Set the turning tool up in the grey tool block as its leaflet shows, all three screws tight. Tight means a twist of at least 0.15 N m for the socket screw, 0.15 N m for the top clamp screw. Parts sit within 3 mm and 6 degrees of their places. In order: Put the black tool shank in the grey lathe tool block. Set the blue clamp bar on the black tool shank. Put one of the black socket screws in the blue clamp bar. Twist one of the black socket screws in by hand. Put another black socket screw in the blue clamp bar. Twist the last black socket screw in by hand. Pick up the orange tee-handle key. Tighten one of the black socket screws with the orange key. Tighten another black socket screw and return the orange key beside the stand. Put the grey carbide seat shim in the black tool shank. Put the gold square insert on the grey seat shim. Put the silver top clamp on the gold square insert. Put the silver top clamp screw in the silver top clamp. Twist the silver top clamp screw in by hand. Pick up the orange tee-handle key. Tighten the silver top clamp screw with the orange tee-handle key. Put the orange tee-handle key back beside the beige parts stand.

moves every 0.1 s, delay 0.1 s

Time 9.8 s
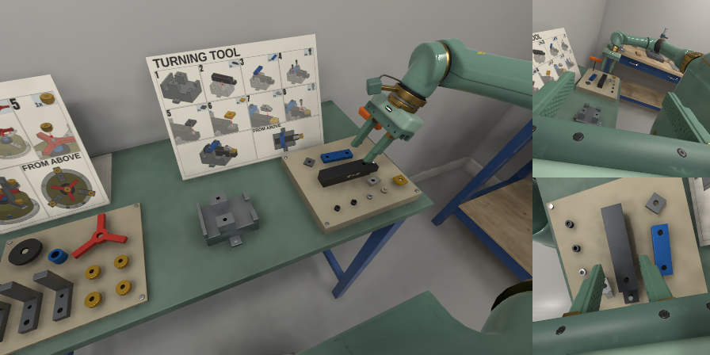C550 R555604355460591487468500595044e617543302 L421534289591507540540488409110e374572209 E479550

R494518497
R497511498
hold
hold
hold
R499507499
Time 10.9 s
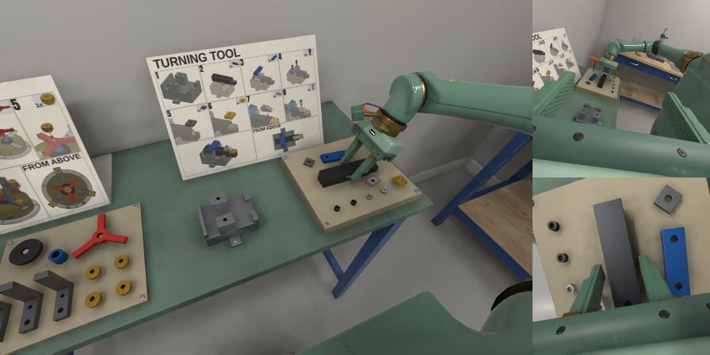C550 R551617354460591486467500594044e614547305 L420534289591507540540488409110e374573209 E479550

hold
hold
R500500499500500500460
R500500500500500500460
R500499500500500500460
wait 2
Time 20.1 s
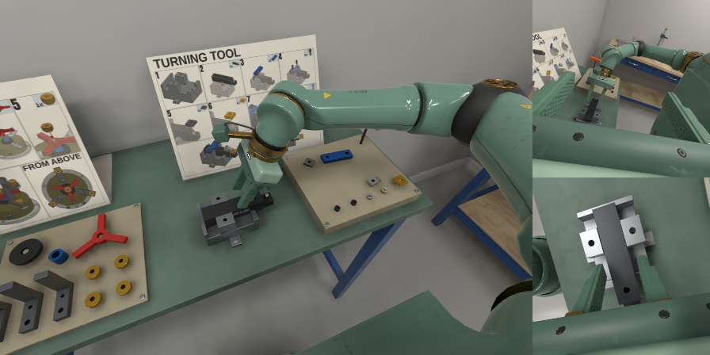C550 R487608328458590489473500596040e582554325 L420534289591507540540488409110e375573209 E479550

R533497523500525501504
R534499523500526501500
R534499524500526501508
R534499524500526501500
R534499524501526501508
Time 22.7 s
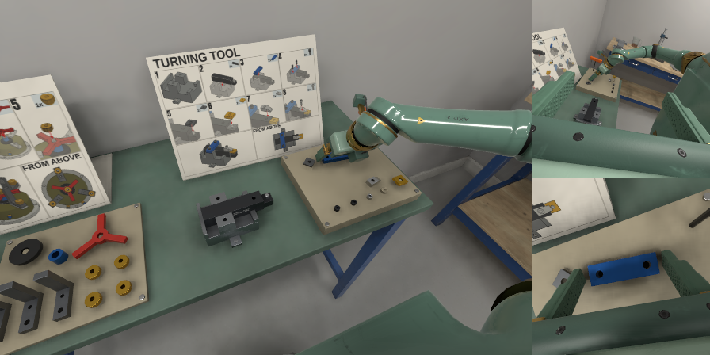C550 R548620371487586549597500525096e613553305 L420534289591507540540488409110e374573209 E479550

R500500499
hold
R500500500500500500460
R500499500500500500460
R500499500500500500460
R500499500500500500490
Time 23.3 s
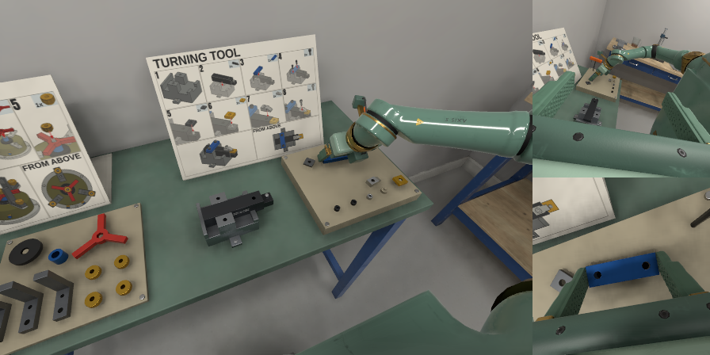C550 R548620371487587548597500525083e613553305 L420534289591507540540488409110e374573209 E479550

R500499500500500500490
R500499499500500500490
R500497499
R497489498500498500500
R493478496500495500500
R485470490500491500500
R476467485500486500500
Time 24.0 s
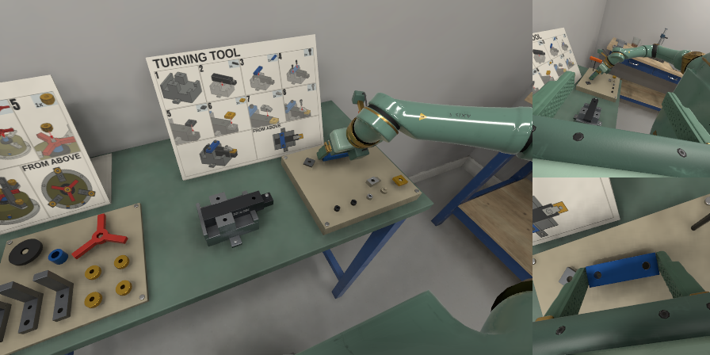C550 R546616370485587548596500529084e613552305 L420534289591507540540488409110e374573209 E479550

R470476481500481500500
R466487479500477500500
R464495478500476500500
R463498476500476501500
R462499475500476501500
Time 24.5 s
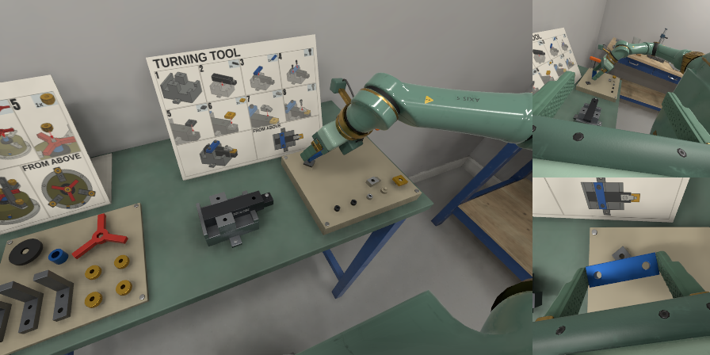C550 R530605360470587540579499561084e612550307 L420534289591507540540488409110e374573209 E479550

R463499475500476500500
R464499476499476500500
R464499475499476500500e482501514
R463499475500475501500
R464499475500475501500
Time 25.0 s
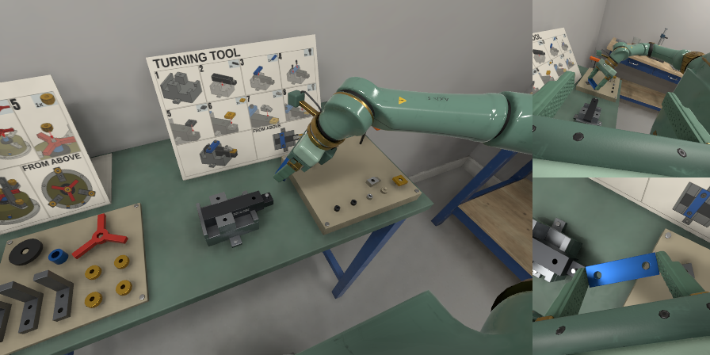C550 R510606347456587522545500589084e604552313 L421534289591507540540488409110e374573209 E479550

R465499475500476500500
R466499475500477500500
R465500475500476501500
R465500475500476501500
R467501476500477500500
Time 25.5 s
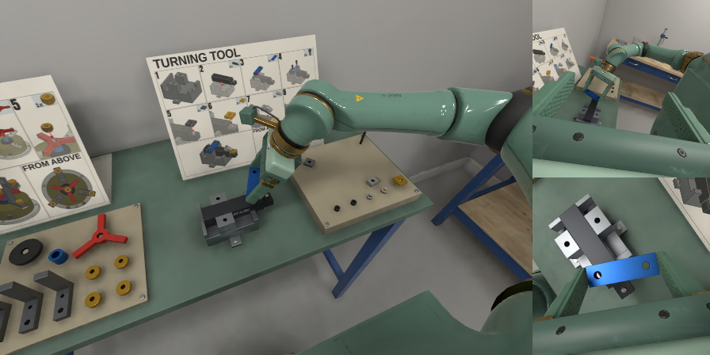C550 R492606335450587502504500600084e589555321 L421534289591507540540488409110e375573209 E479550

R470503477499478500500
R476503482499483500500
R484502488500489501500
R492501493500494501500
hold
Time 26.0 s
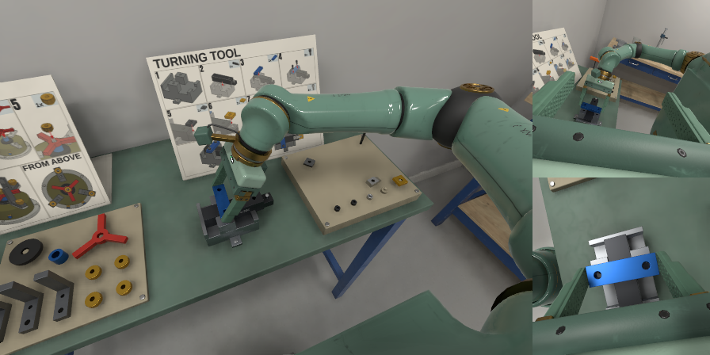C550 R476608323453587482465500594084e574556326 L421534289591507540540488409110e375573209 E479550

hold
hold
R500500500
R500501500
R500502500500499499500
R501503500
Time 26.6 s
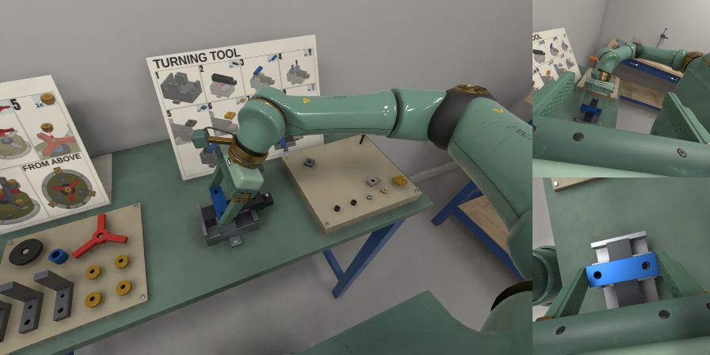C550 R475608322453586481463501593084e573557326 L420534289591507540540488409110e375573209 E479550

R501503499
R501503499
R500503500
R500504500
hold
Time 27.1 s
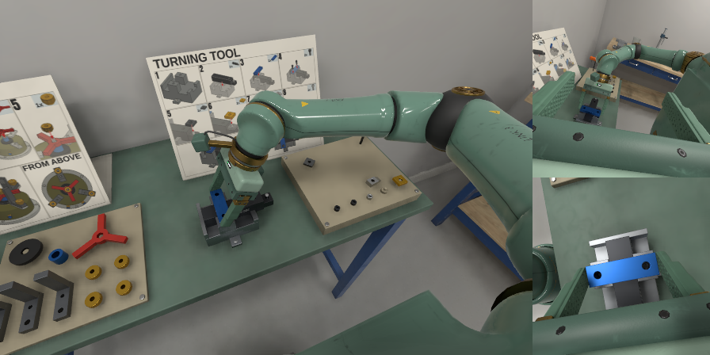C550 R475610322454587481463501593084e572557326 L420534289591507540540488409110e374573209 E479550

hold
R501499500
hold
hold
R500499499
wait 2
R500500500500500500514
hold
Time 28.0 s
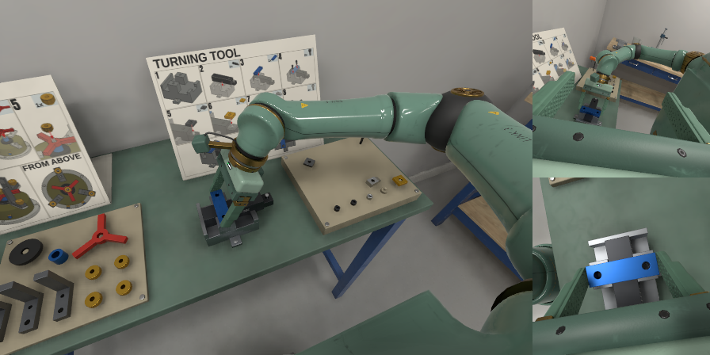C550 R475611322454587481463501593084e573558326 L420534289591507540540488409110e375573209 E479550

hold
hold
R500497499
R500491499
R504486500501500500500
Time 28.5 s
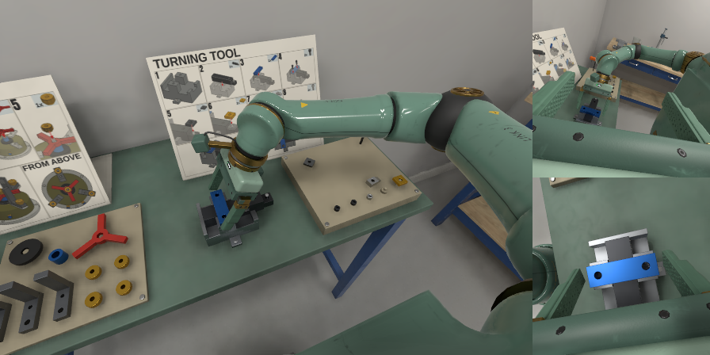C550 R475610322454587481463501593098e572558326 L420534289591507540540488409110e375573209 E479550

R513484501501498498500
R525486501502496495500
R541491502504494492500
R552496503505492489500
R558498503506491488500
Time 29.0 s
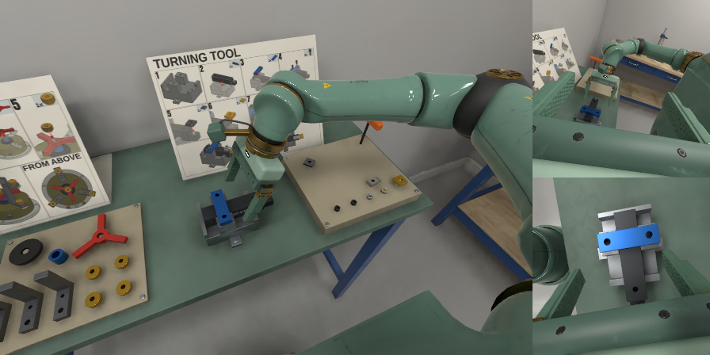C550 R489604323463591483457499590098e580551326 L420534289591507540540488409110e375573209 E479550

R557500504506490488487
R557501504506490488500
R557502504507491488471
R557505504507491488500
R554512504507491489481
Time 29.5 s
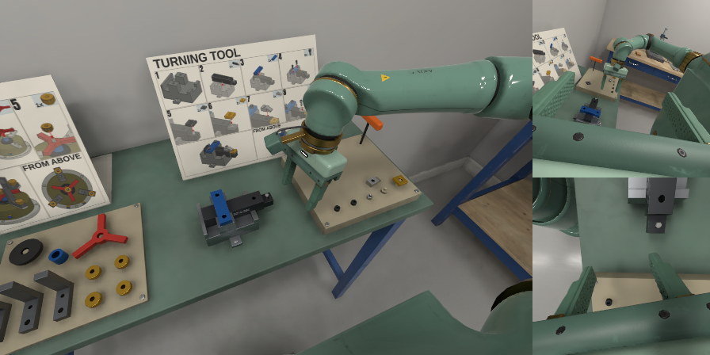C550 R519604326486599491442499581067e597542319 L420534289591507540540488409110e375573209 E479550

R548523504506492491500
R538528503505494493477
R527525502504496495500
R515517501502498497500
R506508500501499498500
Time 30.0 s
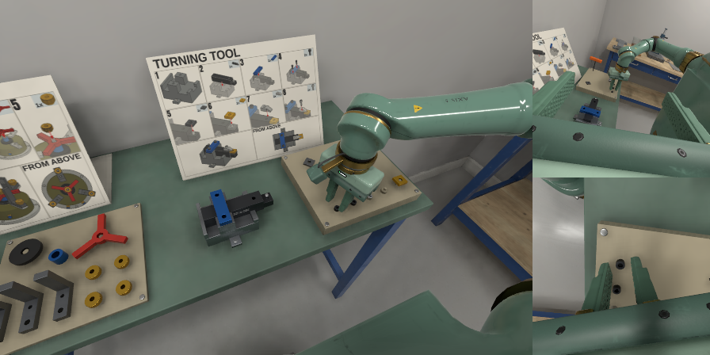C550 R539615328498600499433500574025e608542311 L420534289591507540540488409110e374573209 E479550

hold
hold
R502504501
R503509502
R502510502
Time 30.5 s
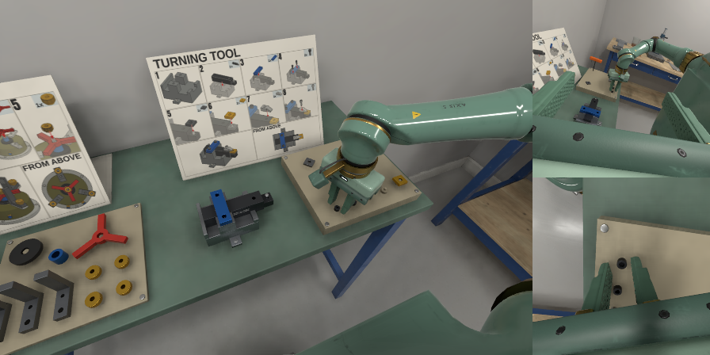C550 R541618328500600500432500573025e609543311 L420534289591507540540488409110e375573209 E479550

R500509501
R500505500
hold
R500500499
hold
R500500499500500500475
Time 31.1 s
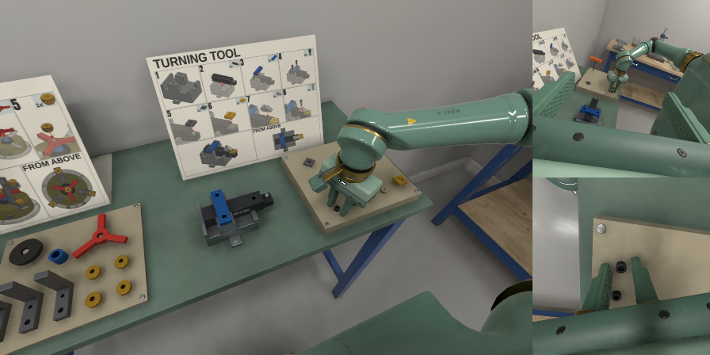C550 R541622329500600500432500574025e608544311 L420534289591507540540488409110e374573209 E479550

hold
hold
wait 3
R500498500
R500490500
R499480500
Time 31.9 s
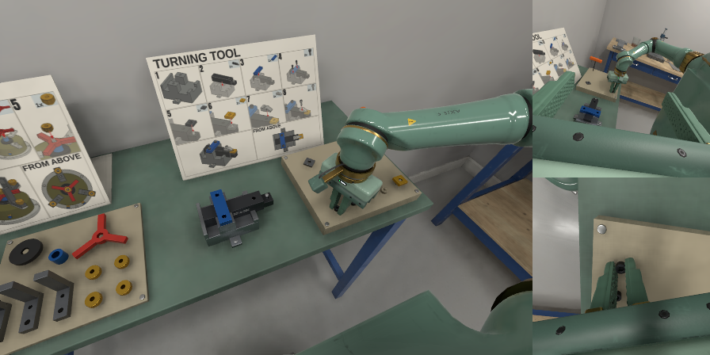C550 R541622329500600500432500574012e608544311 L420534289591507540540488409110e375573209 E479550

R497474500500499500500
R492472499500497500500
R482467500500494500500
R473465501499491500500e479482517
R463474501499487500500e468485523
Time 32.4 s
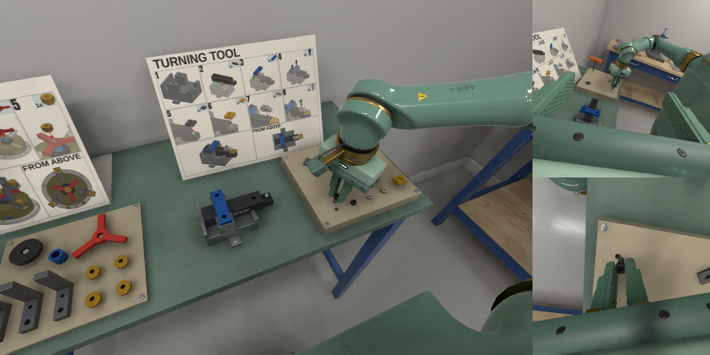C550 R537608329500600500429500570012e607539312 L420534289591507540540488409110e374573209 E479550

R455487501500484500500
R451495501500482500500
R449498501500481501500
R449499500501482501500
R449500500501482501500
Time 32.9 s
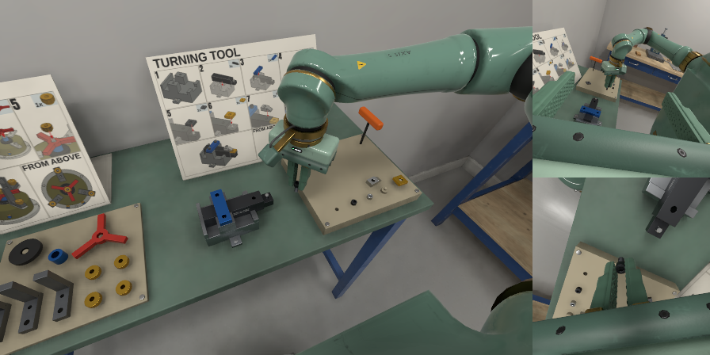C550 R513600329501600499411501546012e585534325 L421534289591507540540488409110e374573209 E479550

R449500501500482501500
R449501501500481501500
R450503501500482501500
R453504501501483501500
R463505501501487501500
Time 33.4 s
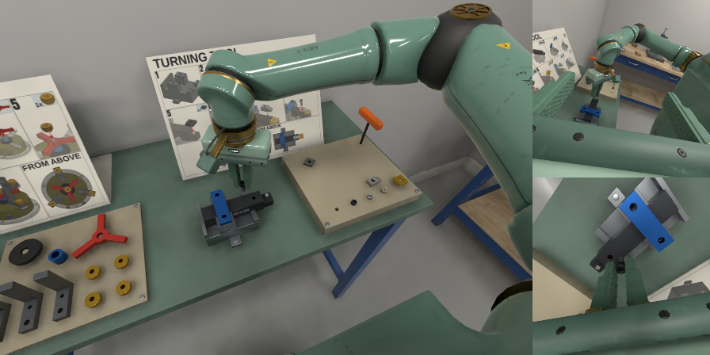C550 R485600329501600499401501513012e557534330 L421534289591508540540488409110e375573209 E479550

R474505501500491501500
R487503501500495501500
hold
hold
hold
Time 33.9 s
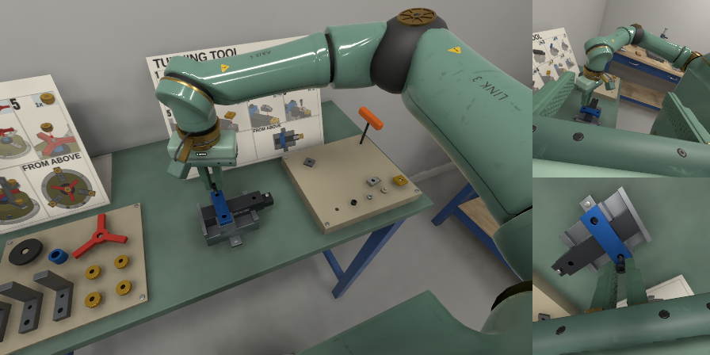C550 R473602330500600500400500498012e545534329 L421534289591507540540488409110e375573209 E479550

hold
R500500499
hold
R500502500
R500503500
R500504500
R501504500
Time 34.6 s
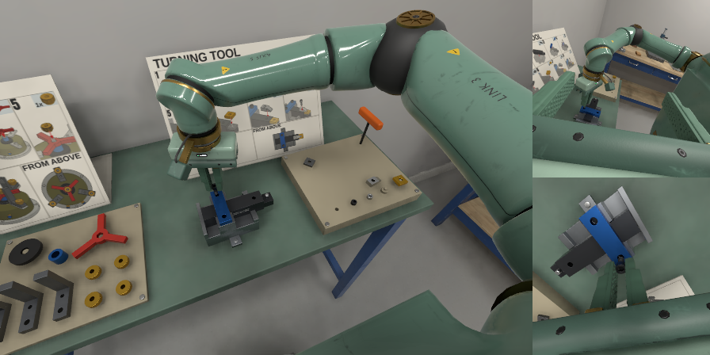C550 R473603330500600500400500498012e545535329 L421534289591507540540488409110e374573209 E479550

R501504499
R500504499
R500504500
R500504500
R501504500
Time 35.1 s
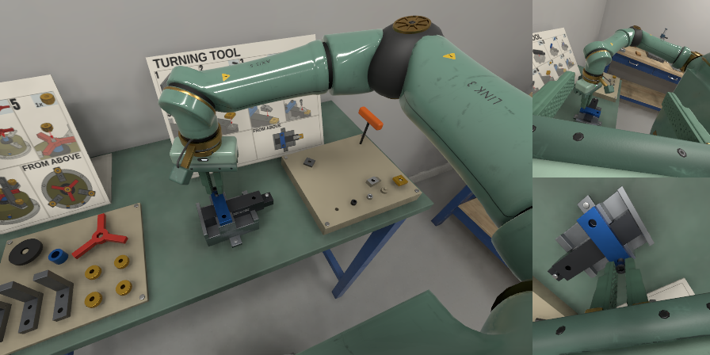C550 R473606329500600500400500498012e545536329 L421534289591507540540488409110e375573209 E479550

R501505500
R500505500
R500503499
R500499500
hold
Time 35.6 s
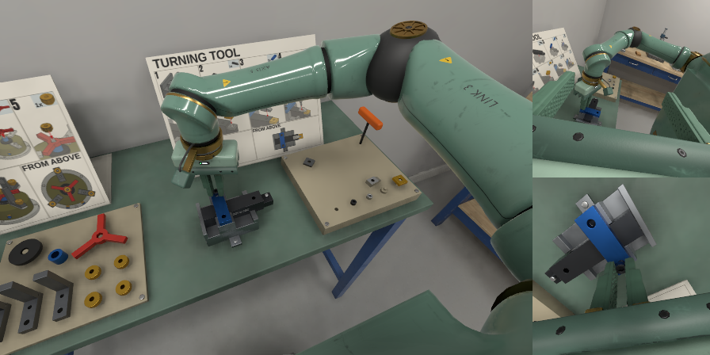C550 R473608330500600500400500498012e544538329 L420534289591507540540488409110e374573209 E479550

hold
hold
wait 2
R499500499500504500500
R499500499501522499500
R499500499501542500500
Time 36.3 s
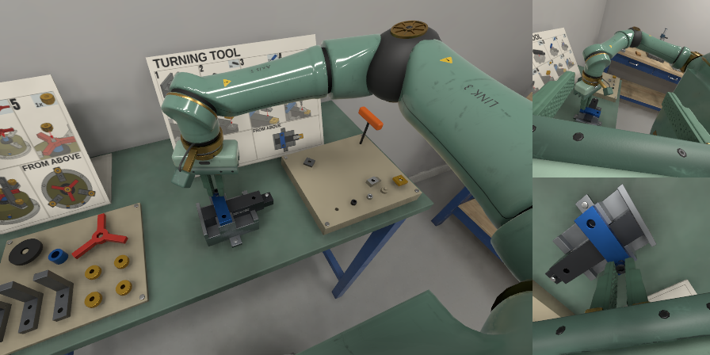C550 R473608330500600500400500501012e545538329 L420534289591507540540488409110e374573209 E479550

R499500499500552500500
R499500499500554500500
R499500499501554500500
R499500499501554501500
R499500499501554501500
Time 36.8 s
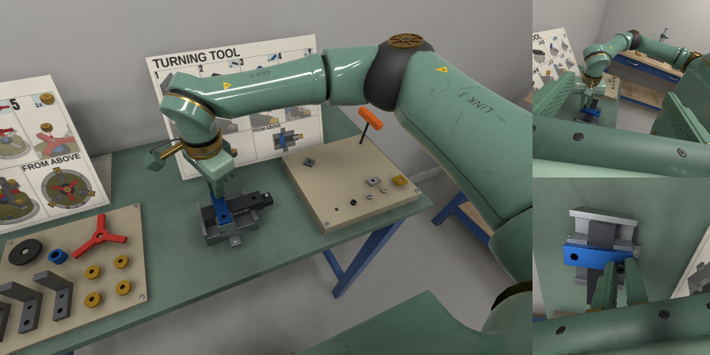C550 R473608329501600500439501579012e545542329 L420534289591507540540488409110e374573209 E479550

R499500500501554501500
R498500500501554500500
R498500500501553500500
R498500500501553501500
R498501500501554501500
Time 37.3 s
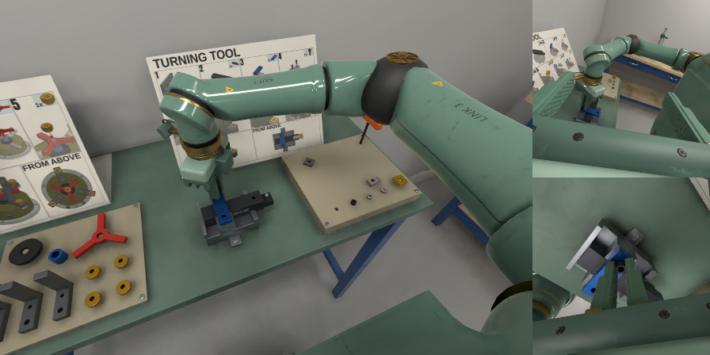C550 R473608329501600500534500594012e545547329 L420534289591507540540488409110e374573209 E479550

R499500501501554500500
R499500501501554500500
R499501501501554500500
R499501501502554500500
R499501501502554500500
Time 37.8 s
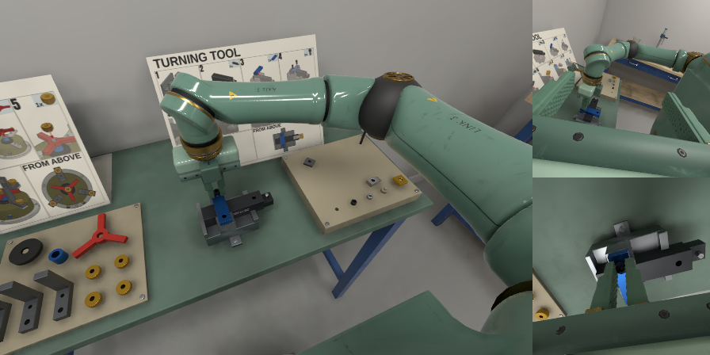C550 R473608329501600499598499521012e546554328 L420534289591507540540488409110e374573209 E479550

R499501501501554500500
R499501501501554500500
R500501501501554500500
R500501501501554501500
R500500501501554501500
